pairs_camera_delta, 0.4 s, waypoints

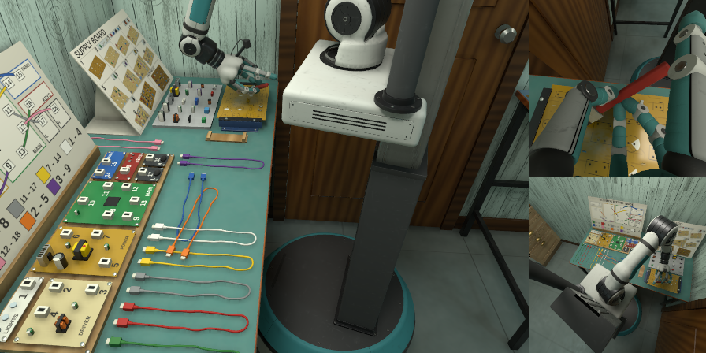R -27 -298 1305, 77 43 48, -47 88 -3, 9, tips 0 -12 146, 100 -32 140, 7 10 145, -4 11 145, -62 -24 145. Base. Camera 1461, 1 -78 -62

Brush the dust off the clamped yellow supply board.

position x=-4 y=+11 z=+18 rotation rx=+0.4 ry=-0.3 rz=-0.3 grip=+7 thumb thumb_x=+0 thumb_y=+30 thumb_z=-24 index index_x=-1 index_y=+0 index_z=+0 middle middle_x=-13 middle_y=-23 middle_z=-18 ring ring_x=+13 ring_y=-24 ring_z=-19 little little_x=+0 little_y=+4 little_z=+2 | base forward=+0 left=+0 turn_left=+0.0
